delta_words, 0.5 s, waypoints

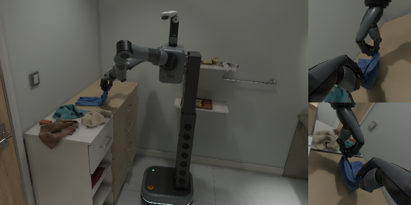R -338 643 1902, -10 99 -3, -82 -10 -56, 0, tips 16 44 123, 25 62 124, 6 60 125, -13 56 121. L -337 641 1785, -11 99 3, 84 11 -53, 0, tips 18 -44 121, 25 -59 124, 6 -58 124, -13 -54 120. Base. Camera 1735, 2 38 92, 100 -5 0

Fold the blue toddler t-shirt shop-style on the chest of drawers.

R left 49 up 1 near 1 tipright 3t503518492i499492498m500492497r500500500 L left 50 tipright 3t501490496i499511496m500504498r500500500 B500500500
